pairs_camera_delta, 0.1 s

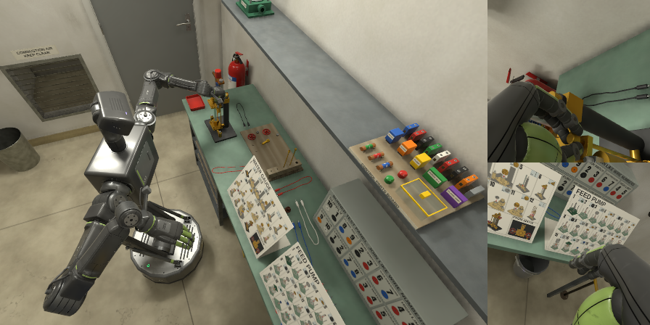R -247 268 923, -5 60 80, 100 7 0, 96, tips 15 -12 123, 21 106 124, 4 106 125, -13 107 122, -28 104 102. L -147 -366 1555, -7 42 91, -65 67 -36, 3, tips 15 -37 124, 24 -56 125, 7 -55 125, -10 -43 56, -22 -42 51. Base. Camera 2114, 4 -60 -80

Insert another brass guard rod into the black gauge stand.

R: position x=+0 y=+0 z=+0 thumb thumb_x=+0 thumb_y=+0 thumb_z=+0 | L: position x=-1 y=+2 z=+3 grip=-3 thumb thumb_x=+1 thumb_y=-17 thumb_z=-6 index index_x=-3 index_y=+9 index_z=-4 middle middle_x=-1 middle_y=+9 middle_z=-4 ring ring_x=+0 ring_y=+0 ring_z=+0 little little_x=+1 little_y=+0 little_z=+0 | base forward=+0 left=+0 turn_left=+0.0
